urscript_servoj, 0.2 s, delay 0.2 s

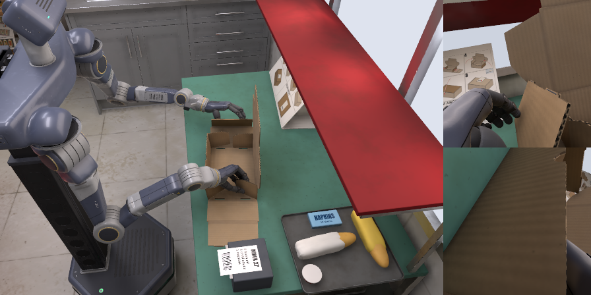R joints 36 17 -41 99 29 -60 -75, 563 -160 23, 64 -25 -73, 38 93 1, 0, tips 8 40 123, 22 55 125, 3 51 126, -12 50 121, -28 49 109. L joints 70 33 -88 93 56 -15 4, 582 137 54, 49 -55 -68, -81 -2 -58, 66, tips 11 -7 124, 21 -88 126, 4 -87 125, -12 -89 122, -27 -87 110. Torso joints 581. Base. Camera 424 -879 982, 7 69 -72, 99 -12 -1
servoj([0.6251, 0.3032, -0.7189, 1.7353, 0.4984, -1.0419, -1.3145]) # right
rq_move(255) # right
set_thumb([0.008, 0.040, 0.123]) # right
set_index([0.022, 0.055, 0.125]) # right
set_middle([0.003, 0.051, 0.126]) # right
set_ring([-0.012, 0.050, 0.121]) # right
set_little([-0.028, 0.049, 0.109]) # right
servoj([1.2270, 0.5702, -1.5412, 1.6159, 0.9746, -0.2697, 0.0695]) # left
rq_move(80) # left
set_thumb([0.011, -0.007, 0.124]) # left
set_index([0.021, -0.088, 0.126]) # left
set_middle([0.004, -0.087, 0.125]) # left
set_ring([-0.012, -0.089, 0.122]) # left
set_little([-0.027, -0.087, 0.110]) # left
set_torso([0.581])
set_base([0.000, 0.000, 0.0000])

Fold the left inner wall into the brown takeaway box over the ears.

servoj([0.6217, 0.2990, -0.7248, 1.7023, 0.5057, -1.0331, -1.3279]) # right
set_thumb([0.018, 0.070, 0.109]) # right
set_index([0.020, 0.040, 0.118]) # right
set_middle([0.005, 0.041, 0.120]) # right
set_ring([-0.012, 0.049, 0.120]) # right
set_little([-0.027, 0.048, 0.109]) # right
servoj([0.9294, 0.2072, -1.1307, 1.7496, 0.2307, -0.4297, 0.3744]) # left
rq_move(103) # left
set_thumb([0.015, -0.011, 0.124]) # left
set_index([0.021, -0.085, 0.125]) # left
set_little([-0.028, -0.091, 0.109]) # left
